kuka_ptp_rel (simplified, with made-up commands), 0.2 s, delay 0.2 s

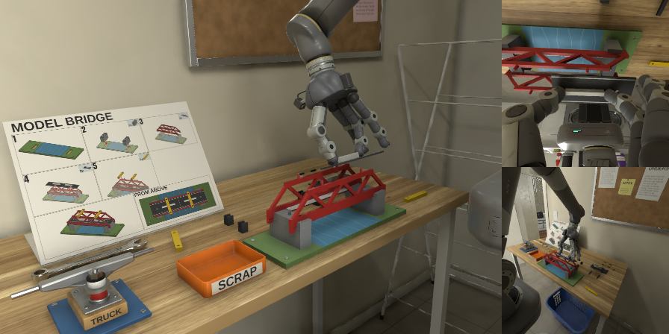R joints -18 20 -15 109 -19 89 68, 452 53 166, -38 1 -93, -6 -100 1, 65, tips 0 -46 176, 30 95 177, 0 42 178, -30 95 176. Torso joints 792. Camera -58 759 370, 73 -63 -27, -66 -75 -4

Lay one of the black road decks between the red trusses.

PTP_REL {A1 0.03, A2 1.06, A3 0.08, A4 0.67, A5 1.25, A6 -2.46, A7 0.66}
GRIP(50.0)
